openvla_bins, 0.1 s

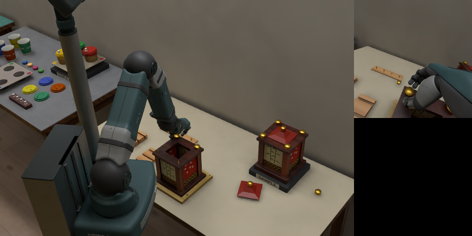R 0 72 1898, -20 57 80, 75 -43 50, 33, tips 15 22 124, 24 70 125, 6 71 125. Base. Camera 1361, -7 -81 -59

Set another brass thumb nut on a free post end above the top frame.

128 125 125 128 128 128 89 128 128 128 128 128 128 128 128 128 128 128 128
